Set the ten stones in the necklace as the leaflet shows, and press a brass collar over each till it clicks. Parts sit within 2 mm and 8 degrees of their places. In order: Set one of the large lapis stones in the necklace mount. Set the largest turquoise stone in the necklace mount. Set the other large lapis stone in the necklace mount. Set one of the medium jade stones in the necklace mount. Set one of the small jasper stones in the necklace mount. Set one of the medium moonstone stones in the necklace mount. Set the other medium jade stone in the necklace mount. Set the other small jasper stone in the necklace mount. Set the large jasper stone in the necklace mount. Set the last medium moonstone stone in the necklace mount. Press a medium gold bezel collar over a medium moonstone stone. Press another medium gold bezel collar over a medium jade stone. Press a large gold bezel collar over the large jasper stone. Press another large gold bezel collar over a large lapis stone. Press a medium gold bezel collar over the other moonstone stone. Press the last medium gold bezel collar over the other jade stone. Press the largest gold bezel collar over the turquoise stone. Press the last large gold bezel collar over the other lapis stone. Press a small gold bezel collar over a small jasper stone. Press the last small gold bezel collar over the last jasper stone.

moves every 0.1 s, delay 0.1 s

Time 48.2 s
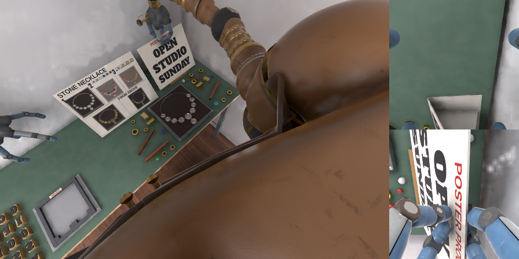C567 R454647458500600501502499600009t500482677i511500679m501511679r483498677e532585387 L311662309515598514402513511190t500605679i605500679m500395679r395500679e338595201

R504496496500500501500
R504496496
R504496496t501509495m501479486r512508493
R504497496
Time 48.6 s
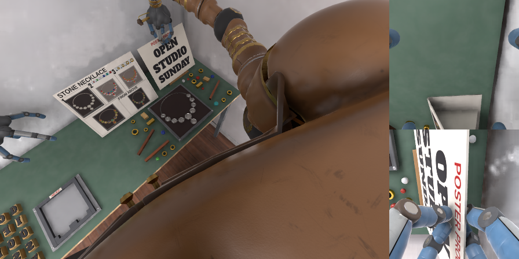C567 R455646457500600500502500600007t500483676i511500679m500510679r483498677e534585387 L311662309515598514402513511190t500605679i605500679m500395679r395500679e338595201

R503498497
hold
hold
R504498497t501508496i478500486m501478486r512509494
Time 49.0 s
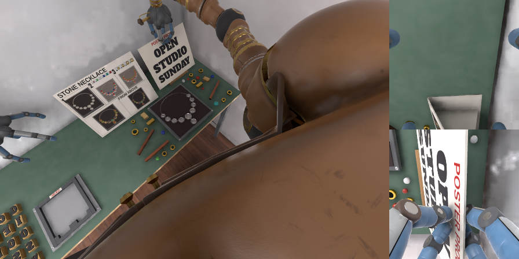C567 R456646456500600500502500600007t500484676i510500679m500510679r483498676e536586387 L311662309515598514401513511190t500605679i605500679m500395679r395500679e338595201

R507496494t501516491i465500473m501466474r523508485
R510494490t501526482i453500456m501454457r537508471
R512492488t501526481i453500455m501453455r537507470
R514492487t501525482i452500454r535508472
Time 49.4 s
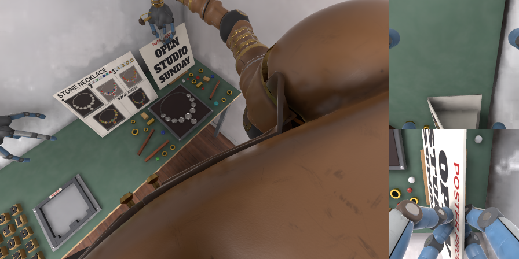C567 R458644454500600500502500600005t500486676i510500678m501510678r485498676e540587387 L311662309515598514402513511190t500605679i605500679m500395679r395500679e338595201

R515492485t501523483i454500456m501454457r532510474
R515493485500500500500t501522484i454500456
R516493485t501522484e516503498
R515494484t501522484r531511475e517501498
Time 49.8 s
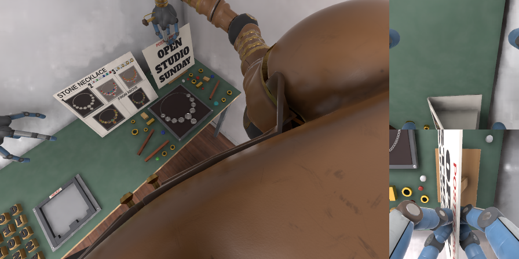C567 R465641447500600501502499600002t500487675i509500678m500509678r488497675e548589386 L311662309515598514402513511190t500605679i605500679m500395679r395500679e338595201

R515494485t501522484m502455457e517496499
R513495488t501522484i454500456r530511476e514492500
R510496490t502521485m503455457e511492500
R507495493t502521485
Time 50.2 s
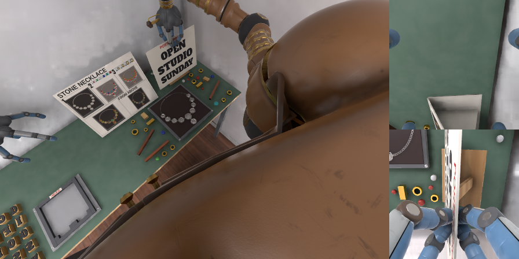C567 R470639441500600501502499600002t500487675i509499678m500509677r488497675e558589386 L311662309515598514402513511190t500605679i605500679m500395679r395500679e338595201

R505493495t502521485r529512477
R502489497t502521485i453500455m500456459r531512476e498492502
R501486499t502521485m500455458r530512476e498483504
R501482499t502521485e498477505
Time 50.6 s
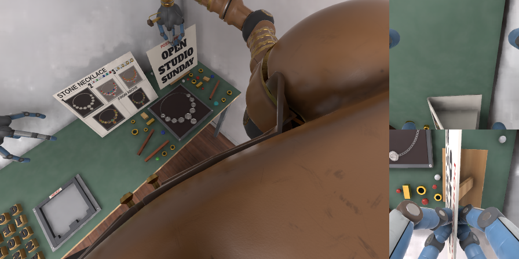C567 R472636439500600501502499600002t500487675i509500678m500509678r488497675e561586386 L311662309515598514401513511190t500605679i605500679m500395679r395500679e338595201

R501478499t502521485m501455457r530513476e497480504
R501476499t502521486e496479504
R501477499t502520486r529513477e497474504
R501480499t502520486m501454456e497478503
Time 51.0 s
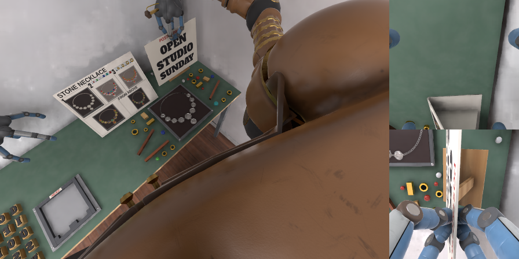C567 R472627439500600501502499600002t500487675i509500678m500509677r488497675e562577387 L311662309515598514401513511190t500605679i605500679m500395679r395500679e338595201

R501484499t502520485r529514477
R501489499t502520485i453499454m501454455
R501493499t503520486r528514478
Rt503520486
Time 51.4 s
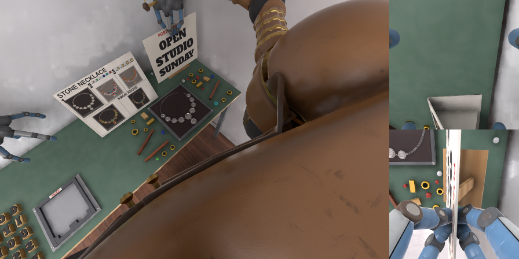C567 R472622439500600500502500600002t500487675i509499678m500509677r488497675e562570388 L311662309515598514401513511190t500605679i605500679m500395679r395500679e338595201

Rt503520486m502454454r527515479
Rt503520487m502453454
Rt503519487
Rt503519487m502453453
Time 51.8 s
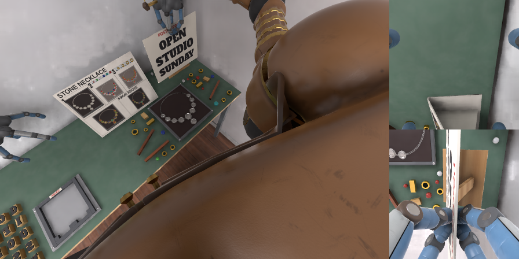C567 R472621439500600500502500600002t500487675i509499678m500508677r488497675e562570388 L311662309515598514401513511190t500605679i605500679m500395679r395500679e338595201

R504498496t503519487r526516480
R507498492t503519486m502453452
R510498487t503519487r525516481e511494498
R514498481t503519487e518486497
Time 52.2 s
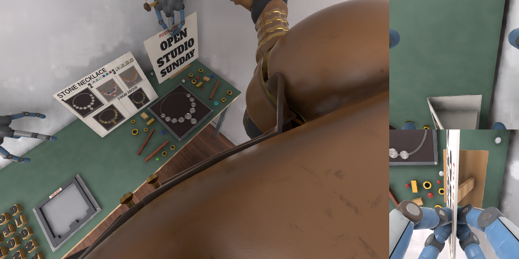C567 R474621437500600500502500600002t500487675i509499678m500508677r488497675e564571387 L311662309515598514402513511190t500605679i605500679m500395679r395500679e338595201

R518498474t503519487m502452451r525517481e522493495
R520498468t503519487i453499453r524517482e524503493
R519498463t503519487e525504492
R517499459499499500500t503518487m503452450e525493492
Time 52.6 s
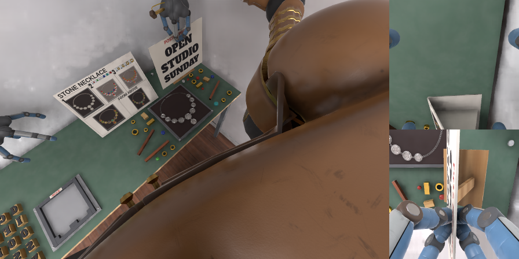C567 R480622427500600501502499600002t500487675i509499678m500508677r488497675e575568385 L311662309515598514401513511190t500605679i605500679m500395679r395500679e338595201

R513498457t503518488r523518483e521484493
R509498456499499500500t503518488e516490494
R504498455499498500500t503518488m503452449e510500496
R500498454498497500500t503518488r522518484e502503499
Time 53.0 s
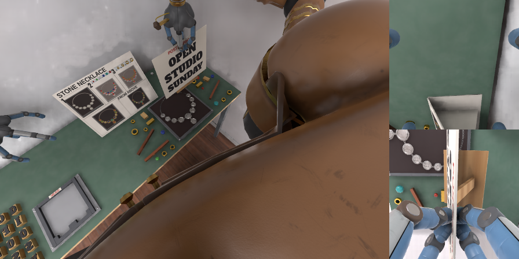C567 R486621406500600502500498600002t500487675i509499678m500508677r488497675e586563381 L311661309515598514402513511190t500605679i605500679m500395679r395500679e338594201

R495498455498497500500t504518488e498502501
R491499456499496500500t504518488m503451448e490503504
R486498457499495500500t504518488e485501506
R483499457499494500500t504518488e480501509
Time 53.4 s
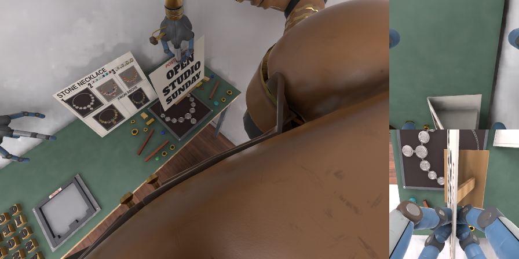C567 R483621387500600501495499600002t500486675i509499678m500508677r488497675e587564380 L310661309515598514402513511190t500605679i605500679m500395679r395500679e338594201

R481498459499493500500t504518488m504451447r521518485e476499509
R479499460499492500500t504517488e471502511
R477497461499491500500t504517488e467497511
R476499462499491500500t504518487i451498449m500457460r525516481
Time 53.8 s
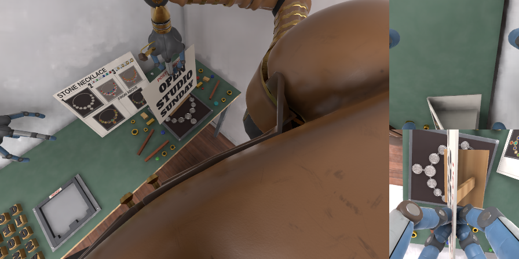C567 R474621369500600501483499599002t500486675i509499678m500508677r488497675e578563384 L310661309515598514401513511190t500605679i605500679m500395679r395500679e338594202

R475498464500490501500t504518488r524516482
R474500463500489501500t505519487i452499450m498455456r525518481
R473498465499488500500t505518488r524518482
R473498466499487500500t505518488e454498505
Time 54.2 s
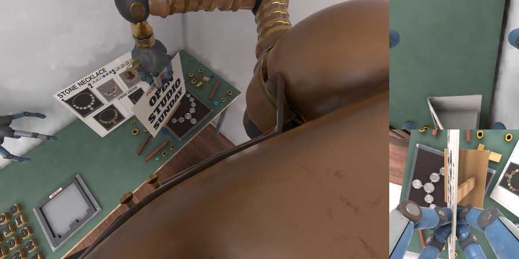C567 R463622355500600501470499595002t500486675i509499677m499508677r488497675e561564389 L311662309515598514401513511190t500605679i605500679m500395679r395500679e338595201

R472499466500486501500t505518488m499454455e454498503
R472499466500486501500t505518488e453499501
R473498468499486501500t505518488i452499451e454500498
R474498470499485501500t505518488m500454454e458501497
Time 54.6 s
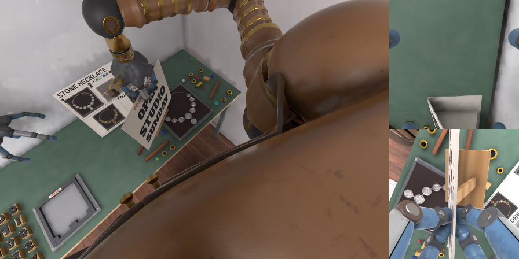C567 R448621338500600500448500585002t500486675i509499677m499508677r488497675e540562391 L311661309515598514402513511190t500605679i605500679m500395679r395500679e338594201

R476499472500485501500t505518489r523518483e459500495
R476499472500485500500t505518488m500453453e459499494
R476498473499485500500t505518488
R476498473499485501500t505518488
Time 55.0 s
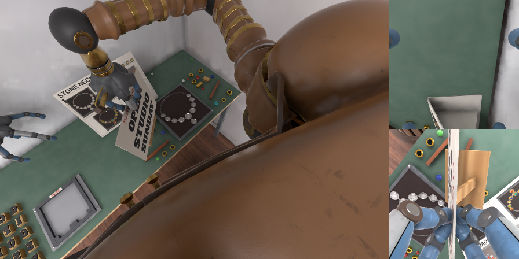C567 R436621325501600500429500571002t500486676i509499677m499508677r488497675e520561389 L311662309515598514401513511190t500605679i605500679m500395679r395500679e338595201

R477499474500485501500t505517488m501453452
R477499475500486501500t505517488
R476498474500486501500t505517488r522518484e466499488
R476498474500485501500t505517489e466497486
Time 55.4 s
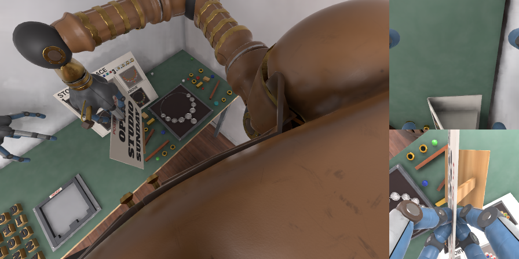C567 R425621314501600500415501553002t500486675i509499677m499508677r488497675e503562384 L311662309515598514402513511190t500605679i605500679m500395679r395500679e339595202

R476499474500485501500t505517489m501453451e466499484
R475499473500485501500t505517489e466502483
R473498472500485501500t505517489m502452451e465501480
R472498471499486501500t505517488m502452450e465501478
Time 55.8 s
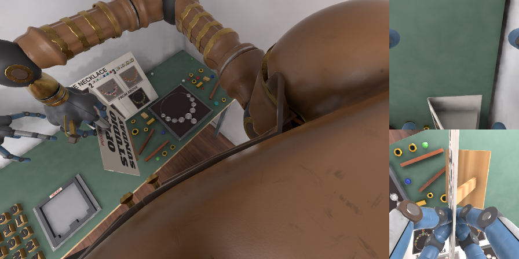C567 R413622302501600500405501532002t500486675i509499677m499508677r488497675e487561377 L311662309515598514401513511190t500605679i605500679m500395679r395500679e339595202

R471499469499487501500t505517489r521518485e465501476
R471500468500487501500t505517489e465501474
R471502469500488501500t505517489m502452449e467502473
R472504470500490501500t505517489e470503473
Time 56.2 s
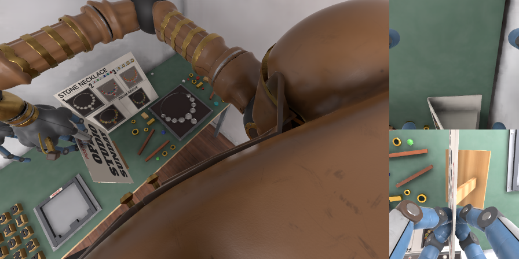C567 R399622289501600500401501511002t500486676i509499677m500508677r488497675e471561366 L311662310515598514401513511190t500605679i605500679m500395679r395500679e339595202

R475510473500492502500t505517489i452500452m503452449e475505475
R480517479500494502500t505517489r520518486e481508480
R490521488t505517489m503451448
R498520496t505517489
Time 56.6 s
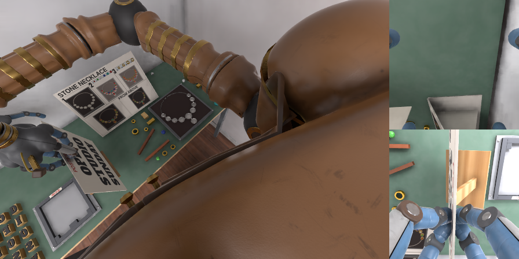C567 R388628278501600500400501500002t500486676i509499677m500508677r488497675e460562355 L311662310515598514402513511190t500605679i605500679m500395679r395500679e339595202

R502515500t505517489
R502509500t505517489m503451447
R502504500t505517489r519518486
Rt505517489m504451447
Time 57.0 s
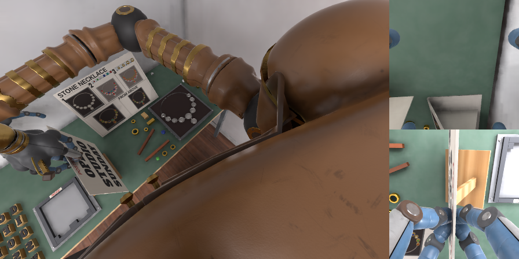C567 R387635277500600500400500500002t500486676i509499677m500508677r488497675e459567354 L311662310515598514402513511190t500605679i605500679m500395679r395500679e339594202

Rt505517489m504451446r519518487
Rt505518488i451499448m500457461r523515483
Rt505518488
Rt505518488i451500449m498455456r524517482
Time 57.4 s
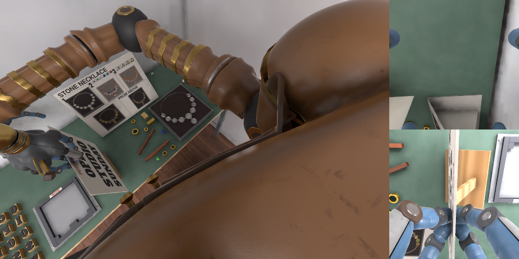C567 R387635278500600500400500500002t500486676i509499677m499508677r488497675e459567354 L311662310515598514402513511190t500605679i605500679m500395679r395500679e339595202

Rt505518488
R502497500t505518488
Rt505518488i452500450m499454455
R502498500t505518488r523517483
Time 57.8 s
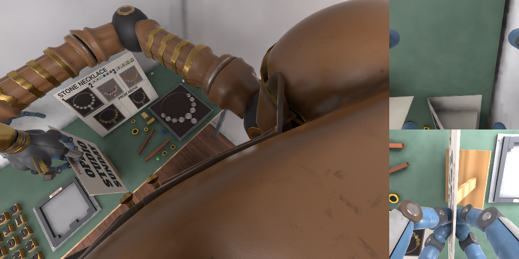C567 R387635278500600500400500500002t500486675i509499677m499508677r487497675e459567354 L311662310515598514402513511190t500605679i605500679m500395679r395500679e339595202

Rt505518488
Rt505518488m500454454
R503500501t505514491i456500458m500458462r518516488
R505503502t504509494i462501468m501465471r512514492
R506506503t503506497i468501475m502470478r507513496
R507507504t503504498i471502479m503474481r505511497
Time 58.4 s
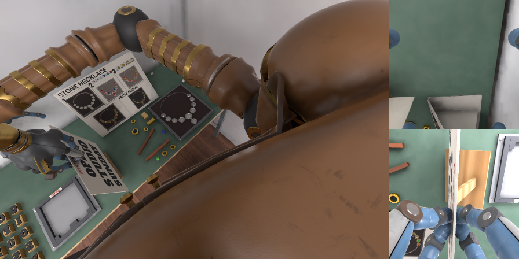C567 R388636278500600500400500500003t500486676i509499677m499508677r487497675e460568355 L311662310515598514402513511190t500605679i605500679m500395679r395500679e339595202

R506506504t502503498i473501480m501480487r504510497
R503503502t502503498i475502482m501482488r503510498
R502501500500499500500t502502499i477501484m501483490r502509499
R502500499t502502499i478501485m501484490r502509499
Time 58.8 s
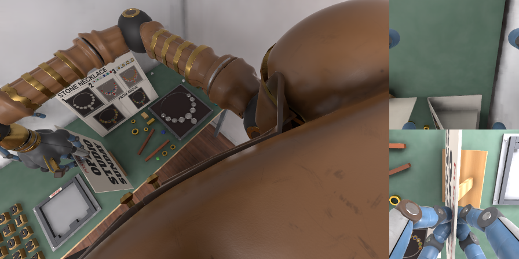C567 R390639280500600500400500500004t500485676i509499678m499509678r486497675e461570356 L311662310515598514402513511190t500605679i605500679m500395679r395500679e339595202

R500500498t502502499i479501486
R497499496t502502499i480501486m501485490r501508499e495497495
R494500493t502502499i480501487m501485491
R491500490t501503498i486500491r502507498
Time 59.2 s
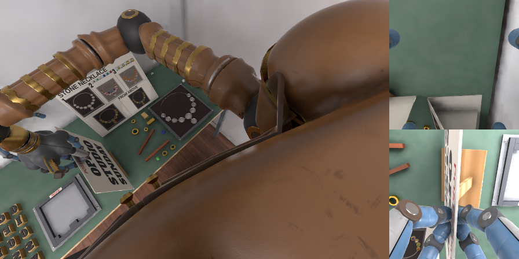C567 R389640279500600500400500499005t500484676i509500678m499509678r485497676e460570355 L311662310515598514402513511190t500605679i605500679m500395679r395500679e339594202

R490501487t502503498i484499490r503508498
R489502486t501503498i486500491r503507498
R488503486t501503499i484499490r502508499
R488504487t501503499
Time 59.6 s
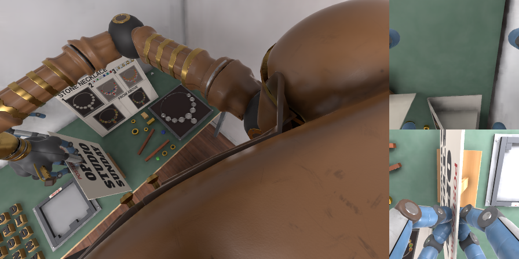C567 R384641274500600500400500499006t500484676i509499678m499510678r485498675e455570349 L311662310515598514402513511190t500605679i605500679m500395679r395500679e339594202

R488506487t501503499m501486492e489503484
R488506487t501503499i483498489e489502484
R489507487t501502499e490502485
R491507488t501502499m500485491
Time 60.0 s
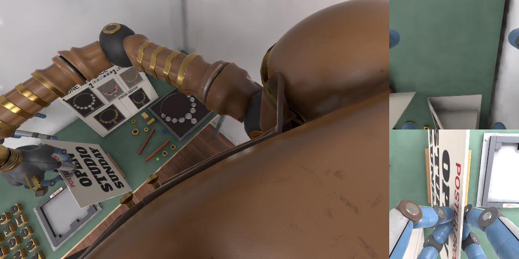C567 R377644268501600500400501499006t500485676i510500679m500510679r485497676e450572342 L311662310515598514401513511190t500605679i605500679m500395679r395500679e339595202

R491506490t501502499i482498488
R492507490t502502499m499484490r503509499
R494506492t502502499i481497488
R495505493t502502499
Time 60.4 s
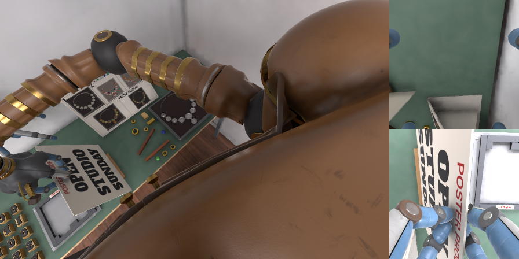C567 R372647263501600500400501499007t500485676i511500679m501511679r485497675e446573336 L311662310515598514402513511190t500605679i605500679m500395679r395500679e339595202

R496504495t502502499i480496487
R498503496t502502499
R499502497t502502499r503509499
Rt500505497i484499490m499484490r508503496
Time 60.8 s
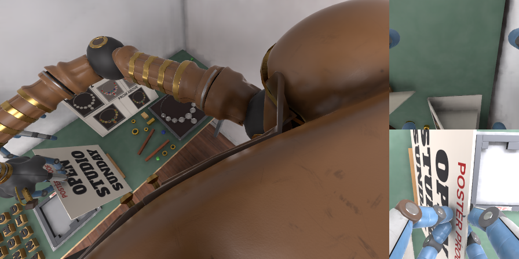C567 R370649261501600501400501499007t500484676i512501679m501511679r485497675e444574333 L311662310515598514401513511190t500605679i605500679m500395679r395500679e339595202

hold
hold
R501499500500500500500
hold
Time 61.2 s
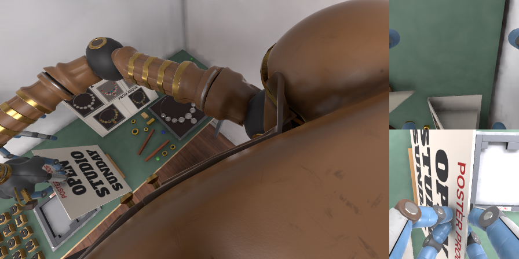C567 R369649261501600501400501499007t500484676i512501679m501511679r485496675e444574332 L311662310515598514402513511190t500605679i605500679m500395679r395500679e339595202

hold
hold
R502499499497500503500i485500492m499486492r507503497
R502499498496500504500t500502499i493500496m500494496r503502498
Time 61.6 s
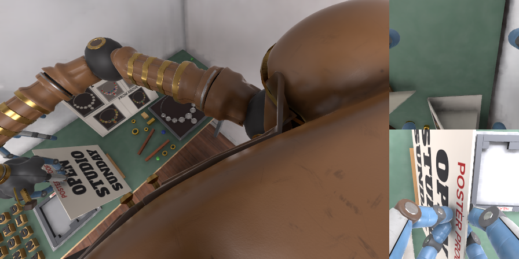C567 R370649261502600502400502499007t500484676i512500679m501511679r485496675e444573332 L311662310515598514402513511190t500605679i605500679m500395679r395500679e339595202

R500496497t500499500i500499500m499500500r499500500
R497491495i500499500m499500500
R496483495t500498500i501500499m500501499r498500500
R497476496t500498500i502500499m500502499r497500500
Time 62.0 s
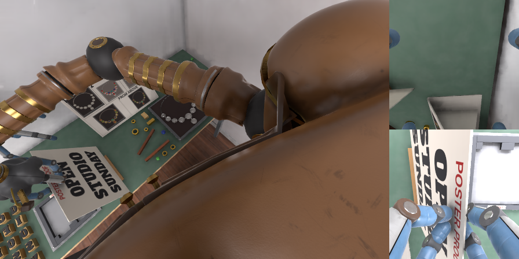C567 R369647259499600499400499499010t500483676i513500680m501513680r484496675e444574332 L311662310515598514402513511190t500605679i605500679m500395679r395500679e339595202

R500472498t500496500i504500499m500504499r495500500e497486497
R502472500t500489501i516500499m500516499r487502502e498486498
R503476501t500483502i525500498m499521500r481503503e501488502
R504483502t500482502i522500500m499521501r480503503
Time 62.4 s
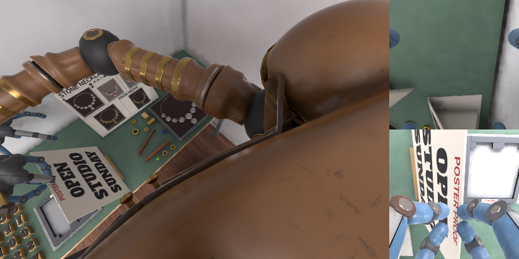C567 R367635258499600499400499499028t500474677i523500678m501522678r475497676e444568332 L311662310515598514402513511190t500605679i605500679m500395679r395500679e339595202

R503491502t500489501i512500501r488502502
R502496500t500497500r495501501
Rt500500501m500502500r500501501
hold
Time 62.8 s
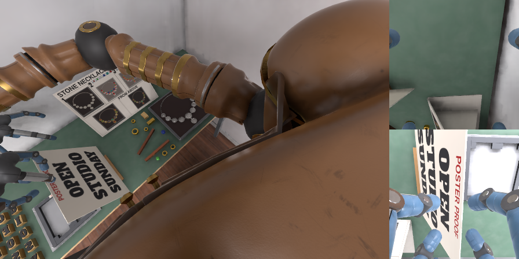C567 R368630259499600499400499499058t500461678i539500679m500538679r460500678e444564333 L311661310515598514402513511190t500605679i605500679m500395679r395500679e339594202

R503499501t500501500i498500500m500496499r502500500
R509501504t500506500i495500500m500495500r505500500
R517501507m500495500r505500500
R527492512t500505500i495500500m500495500r505500500
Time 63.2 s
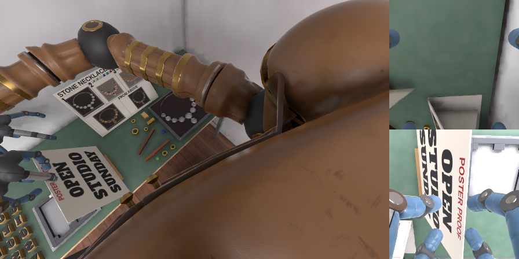C567 R371631260499600499400499499051t500464679i536500679m500535679r463500679e445565334 L312661310515598514402513511190t500605679i605500679m500395679r395500679e339594202

R535481517t500505500i495500500m500495500r505500500e517493527
R539477520t500505500i495500500m500495500r505500500e521489531
R542480521t500505500i495500500m500495500r505500500e521491529
R544494521t500505500i495500500m500495500r505500500e525501531
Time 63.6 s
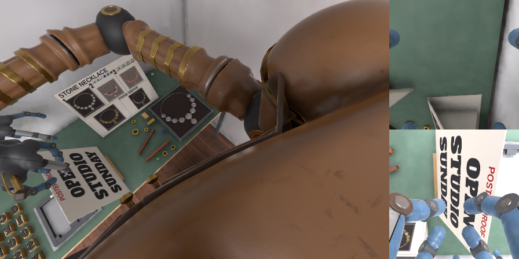C567 R385625268498600499400498499039t500471679i531500679m500529679r469500679e452563346 L311662310515598514402513511190t500605679i605500679m500395679r395500679e339594202

R544507520t500505500i495500500m500495500r506500500e525508528
R544520517t500505500i495500500m500495500r506500500e526515527
R542528515t500505500i495500500m500494500r506500500e525519523
R541533514t500505500i495500500m500494500r506500500e526521522
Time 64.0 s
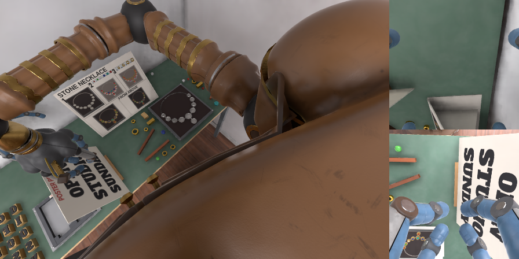C567 R404629276498600499400498499027t500477679i525500679m500524679r476500679e464565360 L311661310515598514402513511190t500605679i605500679m500395679r395500679e339594202

R539534514t500505500i495500500m500494500r506500500
R539536513501500498500t500505500i494500500m500494500r506500500
R538536513t500505500i494500500m500494500r506500500
R536537512t500505499i494500499m500494499r507500499e528521516
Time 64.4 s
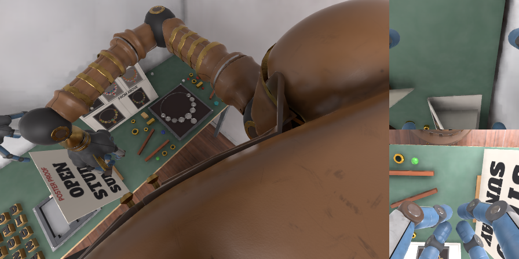C567 R421646282499600499400499499013t500484679i519500679m500517680r483500680e476575369 L311662310515598514402513511190t500605679i605500679m500395679r395500679e339595202

R536537512t500505499i494500499m500493499r507500499e528518514
R537537512t500505500i494500500m500494499r506500499
R536537512m500494499r506500499
R534533511t500505500i494500499m500494499r507500499
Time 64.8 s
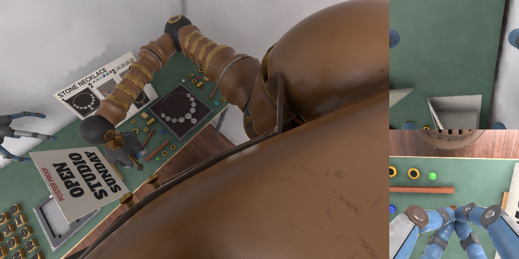C567 R437663287499600499400499499004t500489679i513500680m500512680r488500680e490584375 L311662310515598514402513511190t500605679i605500679m500395679r395500679e339595202

R532528510t500503499i496500498m500496498r504500498e527512509
R523520508t500506497i492500496m500491496r509500495
R515512505t500506497i491500496r510500495
R508506502t500506497
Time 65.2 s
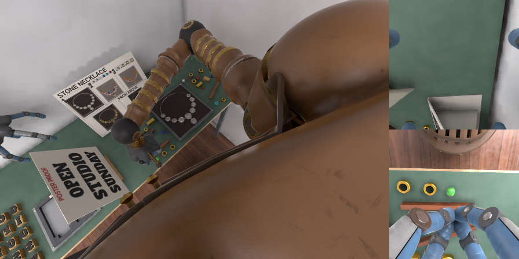C567 R448674291499600499400499499001t500490680i512500680m500511681r488500681e501591379 L311662309515598514402513511190t500605679i605500679m500395679r395500679e338595202

hold
Rm500491495r509500495
Rm500492495
R501500500t500505497
R501507501i492499496m501492496r508501496
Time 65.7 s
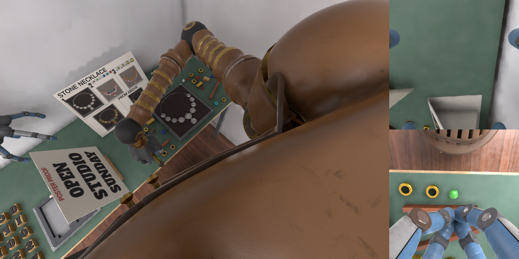C567 R449675292500600499400500499001t500490680i512500681m500511681r489500681e503592380 L311662310515598514402514511190t500605679i605500679m500395679r395500679e338595202

R501517502m501492496
R500526502
R500531501501500500500e499513495
R502526499
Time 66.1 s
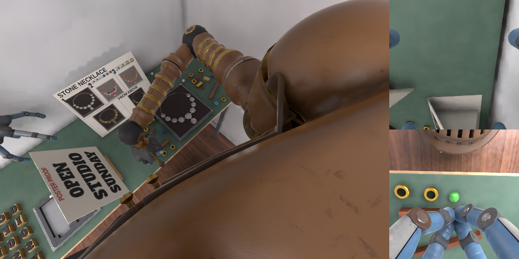C567 R449683292500600499400500499002t500490680i512500681m500511681r489500681e504595379 L311662310515598514401513511190t500605679i605500679m500395679r395500679e338595202

R502517497i493499496
R502508498m501493496
Rt500504497r507500496
Ri493499496
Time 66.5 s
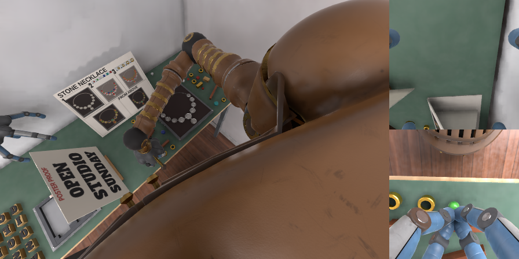C567 R449691292500600500400500499002t500490680i512500680m500511681r489500681e504600377 L311662310515598514402513511190t500605679i605500679m500395679r395500679e338595202

Rm502493496
Rr507500496
R501502500
R502504500
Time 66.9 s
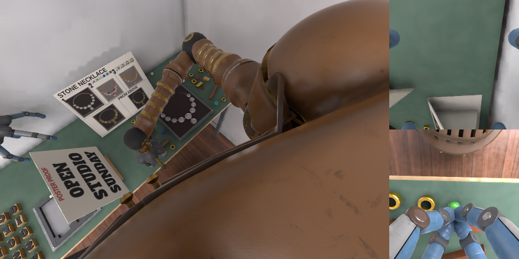C567 R449691292500600500400500499002t500489679i512499680m501510680r489500680e504600377 L311662310515598514402513511190t500605679i605500679m500395679r395500679e338595202

R502505499i493499496m501494496
R501505499r506501496
R501505500
R502505500t500504497i494499496
